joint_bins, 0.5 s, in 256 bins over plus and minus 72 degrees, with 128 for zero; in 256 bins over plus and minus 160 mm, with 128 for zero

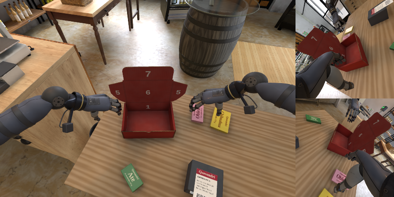R joints 57 64 -74 98 -75 53 124, 480 -257 929, 0 0 -100, 23 97 0, 96, tips 15 -12 123, 21 105 124, 4 106 125, -13 107 121, -28 105 102. L joints 32 59 -48 116 79 -50 -35, 451 169 942, 15 -8 -99, -30 95 -12, 76, tips 15 -1 125, 21 -92 125, 3 -92 125, -12 -93 121, -26 -90 109. Torso joints 775. Base. Head 0 52. Camera 125 0 1480, 61 0 -79, 0 -100 0

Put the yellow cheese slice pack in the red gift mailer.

121 137 134 106 145 129 109 255 128 128 128 128 128 128 128 128 128 128 128 128 128 128 128 117 147 134 138 134 137 144 202 128 128 128 128 128 128 128 128 128 128 128 128 128 128 128 128 128 128 128 128 128
